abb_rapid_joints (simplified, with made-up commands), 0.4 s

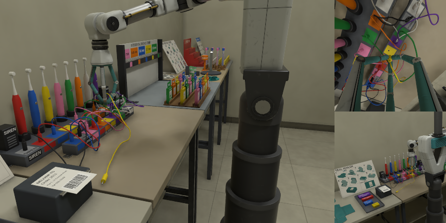R joints 89 48 -106 106 84 -75 -120, 563 -226 112, 0 0 -100, -100 1 0, 8, tips 0 -12 198, 8 5 199, -9 5 199. Torso joints 431. Base. Camera 45 644 391, 28 -91 -31, -96 -29 -1
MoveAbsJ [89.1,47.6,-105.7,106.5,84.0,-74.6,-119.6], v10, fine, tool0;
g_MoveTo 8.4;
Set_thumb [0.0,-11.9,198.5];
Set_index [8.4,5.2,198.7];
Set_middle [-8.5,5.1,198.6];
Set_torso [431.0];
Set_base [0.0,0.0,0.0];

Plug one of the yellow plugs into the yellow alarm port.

MoveAbsJ [86.0,45.9,-107.5,103.1,81.6,-70.9,-120.3], v100, fine, tool0;
g_MoveTo 0.0;
Set_thumb [0.0,-5.4,196.5];
Set_index [-0.1,-0.4,195.5];
Set_middle [0.1,-0.6,194.9];
Set_torso [432.2];
Set_base [0.0,0.1,0.0];
